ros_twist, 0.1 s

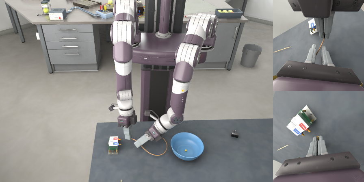R 411 -165 46, 25 9 -96, -91 37 -20, 7. L 444 -115 37, 18 -72 -67, -84 24 -49, 21. Base. Camera 1167 -94 873, -81 -4 -59, -5 100 1

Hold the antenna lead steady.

right_twist: {linear: {x: 0.000, y: 0.000, z: 0.000}, angular: {x: 0.00, y: 0.00, z: 0.00}}
right_gripper: {position: 0.005}
left_twist: {linear: {x: -0.002, y: 0.004, z: -0.001}, angular: {x: 0.00, y: 0.00, z: 0.00}}
left_gripper: {position: 0.019}
cmd_vel: {linear: {x: 0.000, y: 0.000}, angular: {z: 0.00}}
